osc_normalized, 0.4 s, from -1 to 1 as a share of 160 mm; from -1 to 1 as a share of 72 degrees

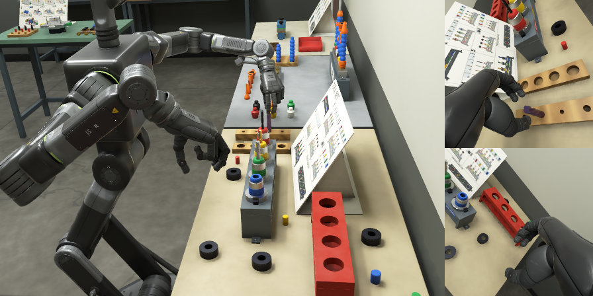R 332 -449 342, 0 0 -100, 94 34 0, 48, tips 15 15 124, 24 78 125, 6 79 126, -10 41 66, -21 39 60. L 424 357 127, 0 0 -100, -33 94 0, 34, tips 15 -22 124, 24 -71 125, 6 -71 125, -10 -40 66, -21 -39 59. Base. Camera 531 -1297 832, -16 87 -46, 99 14 -7

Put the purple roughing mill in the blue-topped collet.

[0.000, 0.000, 0.000, 0.000, 0.000, 0.000, 0.00, 0.000, 0.000, 0.000, 0.000, 0.000, 0.000, 0.000, 0.000, 0.000, 0.000, 0.000, 0.000, 0.000, 0.000, 0.000, -0.001, 0.004, -0.126, 0.000, 0.000, 0.000, 0.49, -0.001, -0.030, 0.001, 0.000, 0.025, 0.000, 0.000, 0.025, 0.000, 0.000, 0.000, 0.000, 0.000, 0.000, 0.000, 0.000, 0.000, 0.000]
